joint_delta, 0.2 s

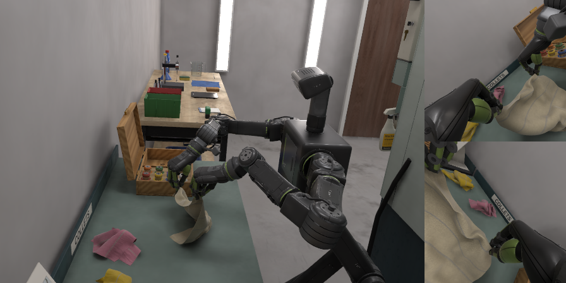R joints 84 25 -78 106 -126 75 -127, 504 17 134, 8 3 -100, 87 48 8, 0, tips 14 42 125, 24 50 126, 5 45 124, -10 43 56, -22 42 51. L joints 95 73 -80 138 -121 63 -120, 434 197 203, 28 -15 -95, -93 22 -30, 0, tips 14 -42 124, 23 -45 124, 6 -46 125, -10 -43 56, -22 -42 51. Torso joints 396. Base. Camera 484 1286 792, -7 -93 -35, -100 5 7

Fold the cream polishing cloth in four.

R527522519537522539527500t505534482i495483492m499488492r500500500l501499500 L533474523488553548498500t505469483i496514493m498515490r500500500l500500500 B500500500
